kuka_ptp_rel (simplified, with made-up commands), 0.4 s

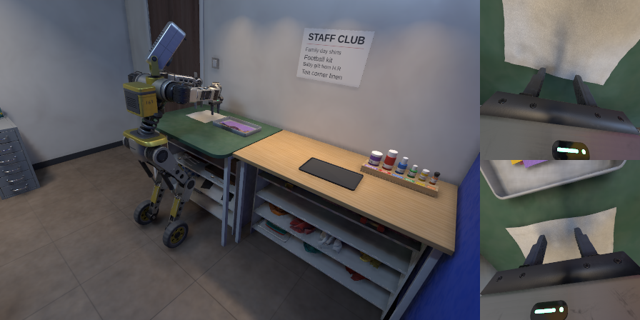R joints 81 -5 -82 37 78 -89 -47, 570 -2 860, -1 0 -100, -100 3 1, 54. L joints 88 25 -98 54 -86 82 -63, 586 205 860, 0 0 -100, -100 4 0, 55. Torso joints 368. Base. Camera -845 -1287 1451, 72 51 -47, 61 -79 6

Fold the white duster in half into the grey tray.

R: PTP_REL {A1 -3.31, A2 -1.79, A3 -0.54, A4 -3.98, A5 -1.73, A6 3.55, A7 -1.91}
L: PTP_REL {A1 -3.33, A2 -0.48, A3 -0.86, A4 -0.60, A5 -1.67, A6 -3.90, A7 0.21}
